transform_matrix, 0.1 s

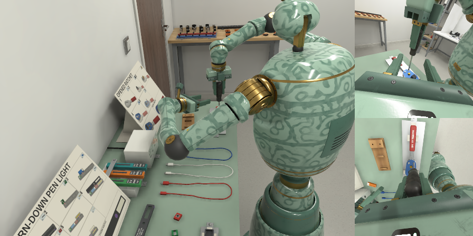R 427 49 186, 0 0 -100, -47 -88 0, 29. L 429 148 182, -1 -98 -17, -100 0 1, 56. Base. Camera -564 984 875, 71 -48 -52, -60 -80 -8
right matrix: 0.881 -0.474 -0.003 0.427 -0.474 -0.881 0.002 0.049 -0.004 0.000 -1.000 0.186; gripper: 0.029
left matrix: 0.007 -1.000 -0.005 0.429 -0.174 0.004 -0.985 0.148 0.985 0.007 -0.174 0.182; gripper: 0.056
base: 0.000 0.000 0.000

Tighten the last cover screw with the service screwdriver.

right matrix: 0.908 -0.418 -0.004 0.428 -0.418 -0.908 0.002 0.049 -0.004 0.000 -1.000 0.189; gripper: 0.000
left matrix: 0.007 -1.000 -0.005 0.429 -0.174 0.004 -0.985 0.148 0.985 0.008 -0.174 0.182
